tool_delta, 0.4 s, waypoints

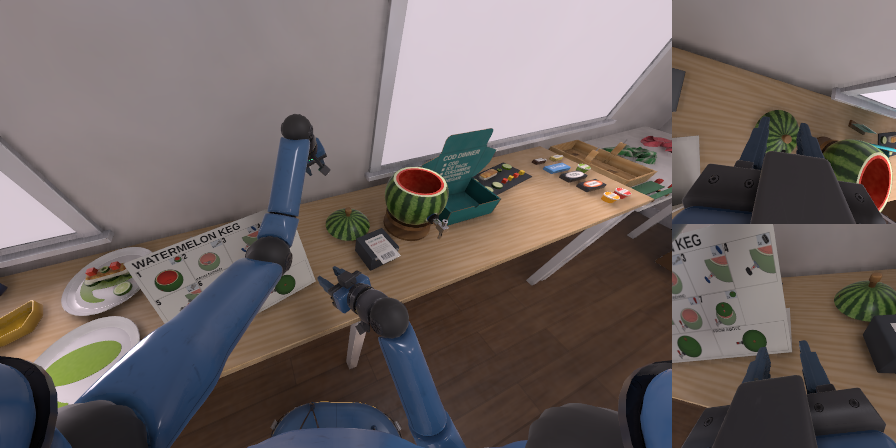R -17 554 332, -55 47 69, 79 2 62, 42. L -72 421 683, 11 82 56, 88 -35 34, 40. Base. Camera 713, 0 72 70, 100 0 0

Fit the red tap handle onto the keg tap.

R500500499 L500501499 B479593531
